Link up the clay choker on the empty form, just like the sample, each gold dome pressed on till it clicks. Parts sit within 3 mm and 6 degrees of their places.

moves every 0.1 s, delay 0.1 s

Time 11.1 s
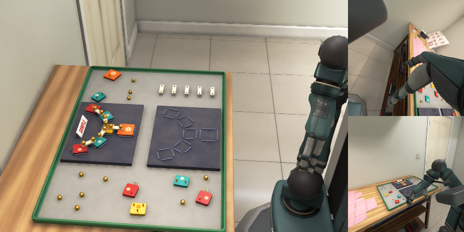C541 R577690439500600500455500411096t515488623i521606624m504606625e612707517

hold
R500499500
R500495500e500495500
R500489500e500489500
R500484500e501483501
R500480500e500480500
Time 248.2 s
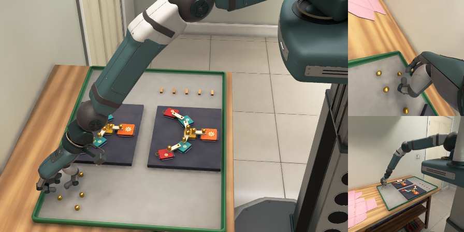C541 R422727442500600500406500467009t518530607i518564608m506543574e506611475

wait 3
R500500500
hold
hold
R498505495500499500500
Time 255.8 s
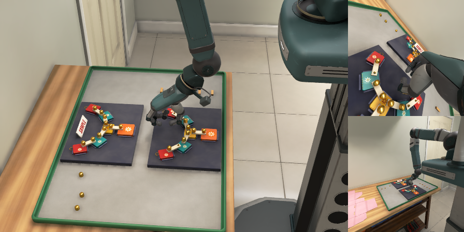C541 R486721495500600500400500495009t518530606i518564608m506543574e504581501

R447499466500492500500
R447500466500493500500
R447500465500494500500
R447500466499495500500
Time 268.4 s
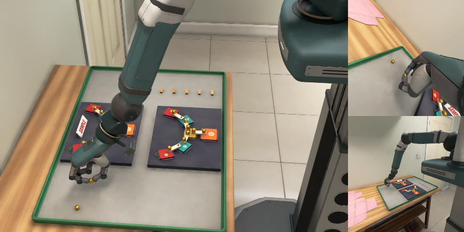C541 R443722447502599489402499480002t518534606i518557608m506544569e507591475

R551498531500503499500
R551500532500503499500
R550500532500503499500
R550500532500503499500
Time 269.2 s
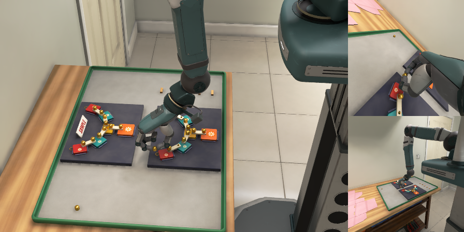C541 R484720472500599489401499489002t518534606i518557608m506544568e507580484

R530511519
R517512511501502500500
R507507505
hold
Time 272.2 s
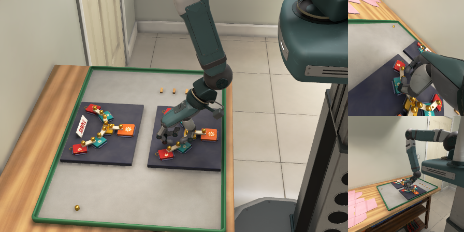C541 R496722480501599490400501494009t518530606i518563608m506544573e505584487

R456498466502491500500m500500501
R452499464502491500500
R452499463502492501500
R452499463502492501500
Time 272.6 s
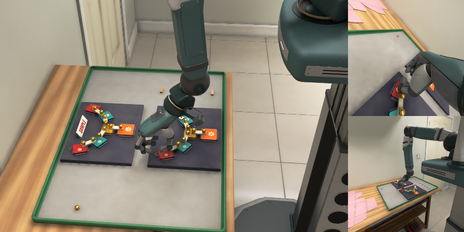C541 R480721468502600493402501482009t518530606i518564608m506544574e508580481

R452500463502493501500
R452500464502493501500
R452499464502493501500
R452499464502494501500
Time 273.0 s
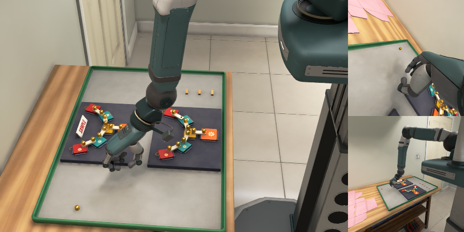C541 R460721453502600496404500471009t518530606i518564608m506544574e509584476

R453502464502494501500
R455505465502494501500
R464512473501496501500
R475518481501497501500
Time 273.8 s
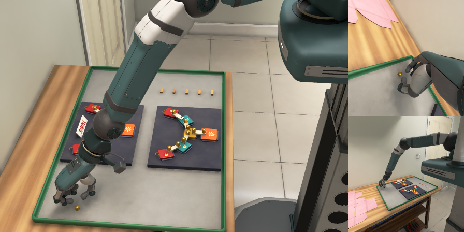C541 R434727434501600501408501460009t518530606i518564608m506544574e508604470

hold
hold
hold
R498506495500499501500
R496511491
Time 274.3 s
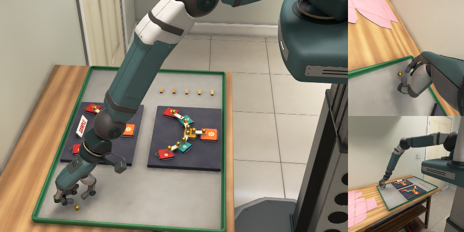C541 R434727434501600500408501460009t518530606i518564608m506544574e508604470

R497514492500499501500
R499512497
R500507500
hold
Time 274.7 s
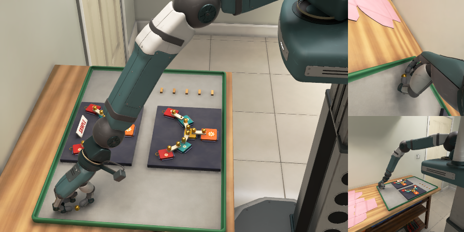C541 R433732431500600500409500459009t518530606i518564608m506544574e508610469

hold
Rt500505500i500495500
hold
Ri500495500
Ri501495500
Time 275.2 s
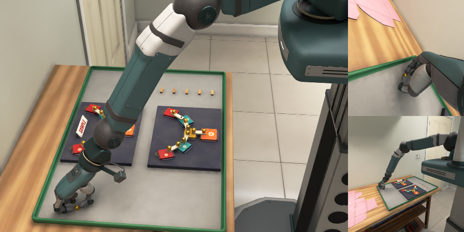C541 R433732431500600500409500459004t518533606i518560608m507544574e508611469

Rt500497500i500499500
Rt500499499i500498499m500500498
R501499500m500500497
R502490501t500502499i500497499m500500497
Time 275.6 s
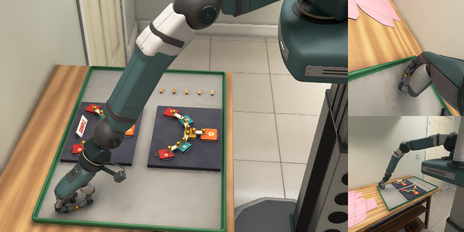C541 R433732431500600500409500459004t518533606i518558608m507544574e508611469

R504479505500501500500m500500497
R514473517500502500500m500500497
R526474531500503500500t500502499
R535481541500504500500
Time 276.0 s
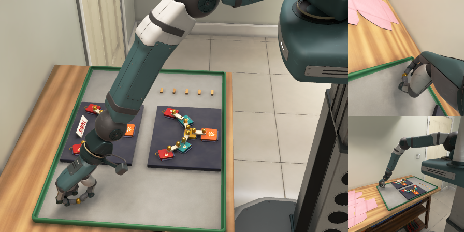C541 R435725434499600500408499460002t518534606i518557608m507544570e508601470

R539490546500505499500m500500499
R540497548500506499500
R540499548500506499500
R540500549500507499500
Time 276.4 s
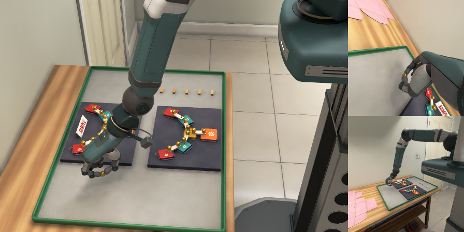C541 R450720451499600500406499467001t518534606i518557608m507544568e508586476

R540501549500507499500
R540501548500508500500
R540500548500508500500
R540500549500509499500
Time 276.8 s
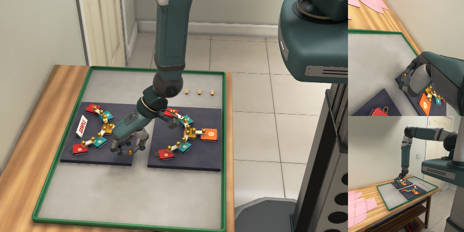C541 R467720471499600499403499477001t518534606i518557608m507544568e507580484

R540501549501510499500
R540501549500511499500
R540501549500512500500
R540501549500513500500
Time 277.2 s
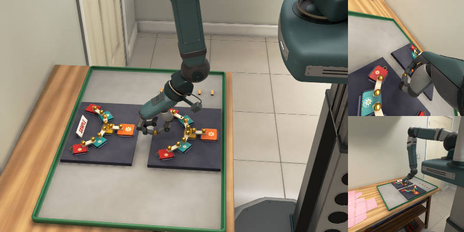C541 R483720490499600500400499491001t518534606i518557608m507544568e505579496

R538502546500514500500
R529507537500511500500
R520511525501508499500
R510509513
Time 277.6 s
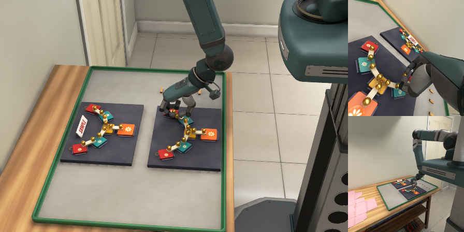C541 R499722508499600500401499510001t518534606i518557608m507544568e504585512

R504504506
R500501502
hold
hold
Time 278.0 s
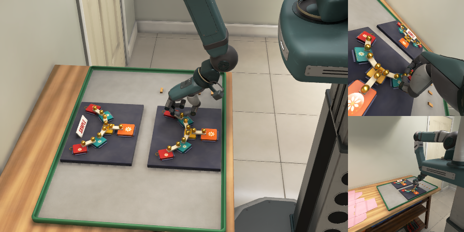C541 R501723511500600500401500512001t518534606i518557608m507544568e503587514

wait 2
R499501501500501500500
R499502502
R499503502500501500500
R500504501
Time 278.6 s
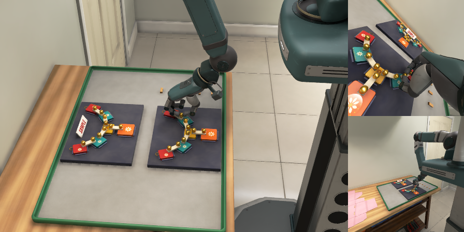C541 R500724511500600500401500513001t518534606i518557608m507544568e503587514

R501504500
Rt500501500
R500501500
hold
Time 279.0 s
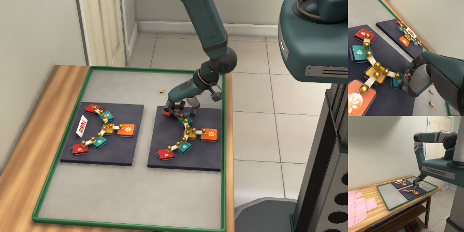C541 R501725511500600500401500513002t518534606i518557608m507544568e503588515

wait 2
Rt500501500i500499499
Rt500500499i500499500
Rt500498500i500502500
Rt500495502i499504500
Rt500495501i500505500
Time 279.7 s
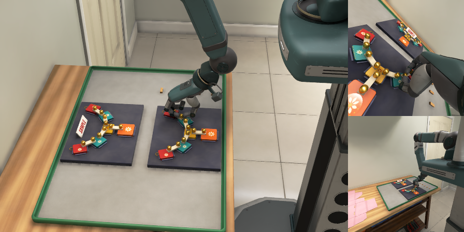C541 R501725511500600500401500513003t518533606i518558608m507544568e503588515

Rt500497500i499505500m500500501
Rt500500499m500500503
Rm500500504
R500498500m500500504
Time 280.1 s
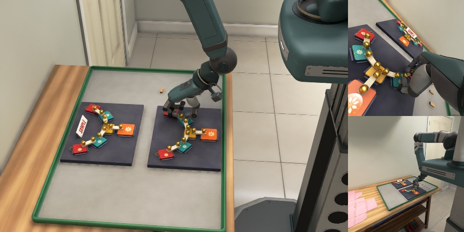C541 R501725511500600500401500513010t518529607i518563608m507544569e503589515

R500493500
R500489500m500500502
R500488500
R500490500
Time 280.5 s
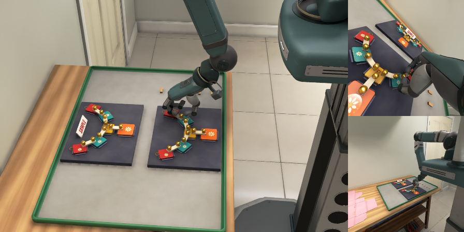C541 R501723511500600500401500513009t518530606i518564608m507544573e504586515

hold
hold
hold
R488497509500503499500t500505500i501495500
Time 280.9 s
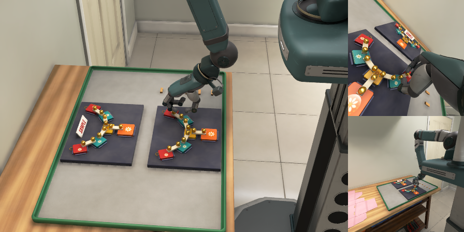C541 R501720511500600500401500513009t518530606i518564608m507544574e504583514

R479494517499505497500
R483495515i501495500
R493498507i500495500
Rt500501500i500495500
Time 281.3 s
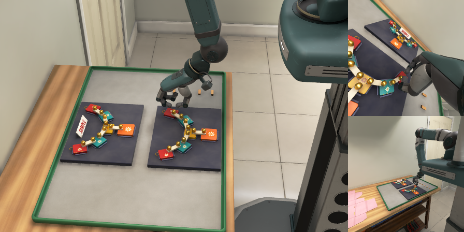C541 R495719516502600499402502518003t518534606i518560608m507544574e506579518

Rt500497500i501495500
Rt500496500i501494499
R500500501500500500500t500501499i500498498
Rt500506498i500496497m500500498
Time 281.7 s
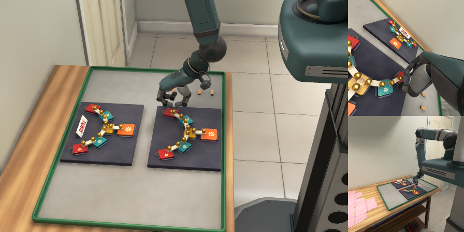C541 R495719516502600499402503518001t518533606i519554608m507544574e506579518

Rt500504500i500499500m499500500
Rt500504501
Rt500503501
Rt500504501m500500501
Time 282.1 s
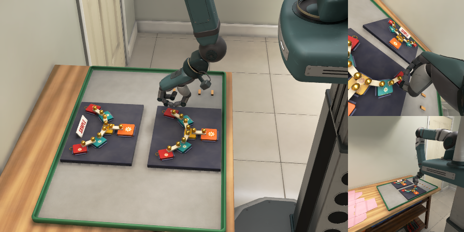C541 R495719516503600499402503518000t518537606i519551607m506543573e506579518

Rt500505500
Rt500501499
Rt500502498i500497499m500500498
Rm499498496
Rm499499495
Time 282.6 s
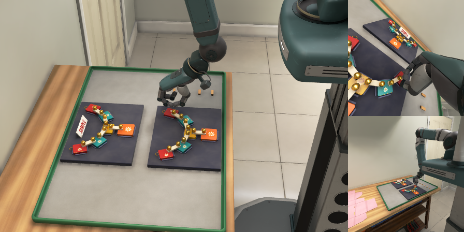C541 R495719516503600499402503518000t517540606i519552608m506543574e506579518

Rm499499495
Rm500499495
Rm500499496
Rm500498496
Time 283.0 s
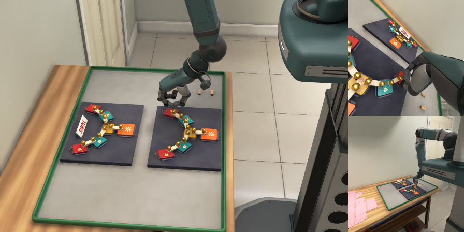C541 R495719516503600499402503518000t517540606i519551608m505542568e506579518

hold
hold
hold
hold
R501506500
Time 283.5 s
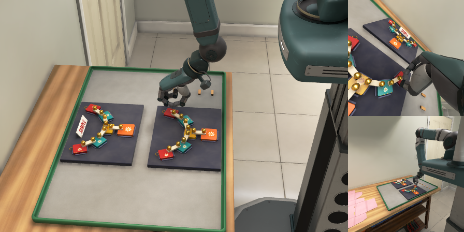C541 R495719516503600499402503518000t517540606i519551608m505540564e506579518

R501512500
R501513500
R500511500
R501510500
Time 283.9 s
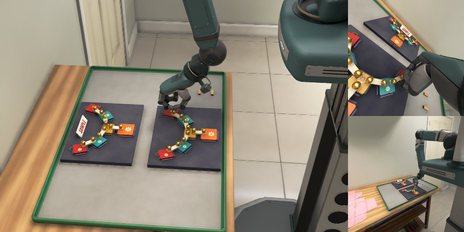C541 R495722516503600499402503518000t517540606i519551608m505540564e505583518

R502513501i500498500
R502516502
R503518502i500498501
R503517501500500499500t500502501
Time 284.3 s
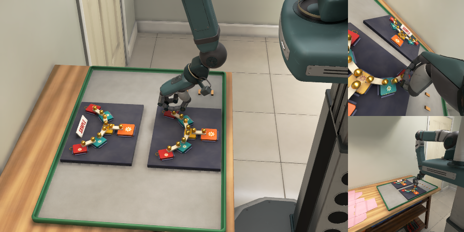C541 R495724516502600499402502518000t518539603i520551605m505540564e505585518

hold
hold
hold
hold
R502509501
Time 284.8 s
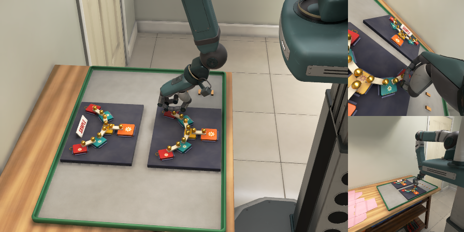C541 R495724516501600499402501518000t518539602i520551603m505540563e504585518

R501502500
R500497500
R501494499500499499500
R507491495501498500500
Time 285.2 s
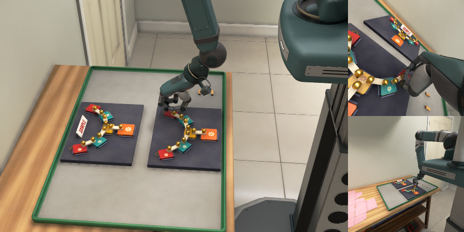C541 R495723516502600499402503518000t517539605i519550607m505540563e505583518

R513491490500497500500
R515497488500497500500
R513504489500497500500
R507509494
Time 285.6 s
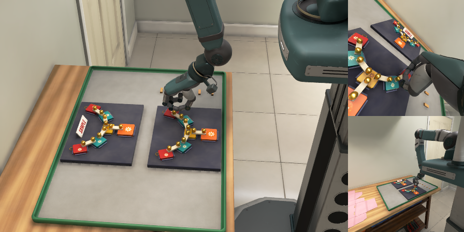C541 R499721513503600499401503515000t517539605i519551607m505540563e505582515

R503511498
R501511500
R502512501
R502515501
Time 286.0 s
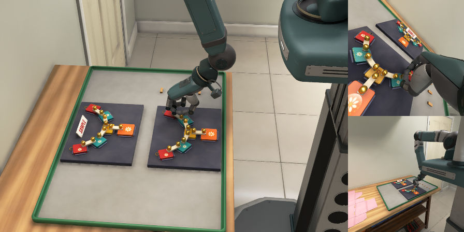C541 R501723511502600500401502513000t517539605i520550606m505540563e504586514

R502517502500501499500i500499501
R503517501
R503516501t500502502
hold
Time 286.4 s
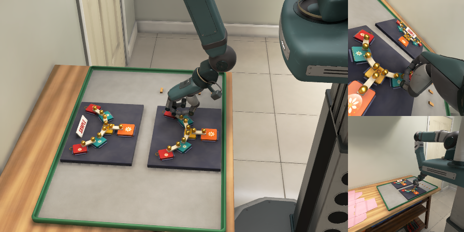C541 R501724511501600499401501514000t518539602i520551602m505540563e503587515

hold
hold
R502514501
R502508501
R501502500501499498500
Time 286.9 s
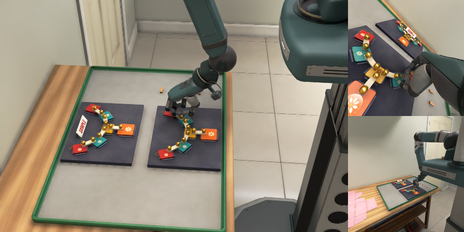C541 R501724511501600499401501514000t518539602i520551602m505540563e503587515

R500497500
R501494499
R503491495500498500500i500499500
R506491490500497500500
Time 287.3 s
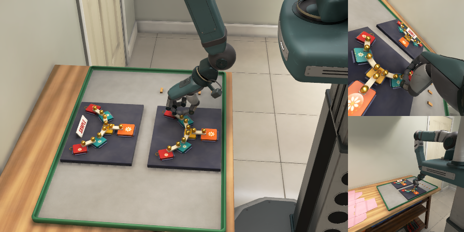C541 R501722510503600499401503513000t517539605i519551607m505540563e504585514

R507497488500496500500
R506505489500496500500
R504509493
R501510498
